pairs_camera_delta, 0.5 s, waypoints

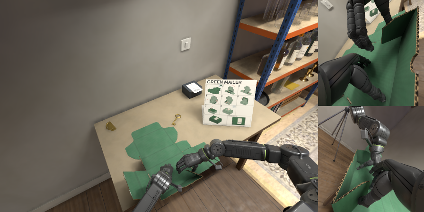R 132 326 848, -29 75 59, -93 -8 -36, 65, tips 13 -6 103, 18 73 105, 3 73 105, -10 74 102, -23 75 92. L 55 374 884, 8 72 69, -22 69 -69, 81, tips 13 10 103, 18 -89 104, 4 -89 105, -11 -90 102, -23 -87 86. Base. Camera 1672, -8 -73 -68

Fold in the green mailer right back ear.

R: position x=+59 y=-87 z=+68 rotation rx=-0.2 ry=+3.1 rz=+8.0 grip=-4 thumb thumb_x=+0 thumb_y=+7 thumb_z=+2 index index_x=+0 index_y=+3 index_z=+0 middle middle_x=+0 middle_y=+3 middle_z=+0 ring ring_x=+0 ring_y=+3 ring_z=+0 little little_x=+0 little_y=+3 little_z=-1 | L: position x=+1 y=-1 z=-2 rotation rx=+1.9 ry=+0.7 rz=-0.3 thumb thumb_x=+0 thumb_y=+0 thumb_z=+0 index index_x=+0 index_y=+0 index_z=+0 middle middle_x=+0 middle_y=-4 middle_z=+1 ring ring_x=+0 ring_y=+0 ring_z=+0 little little_x=+0 little_y=-1 little_z=-1 | base forward=+0 left=+0 turn_left=+0.0
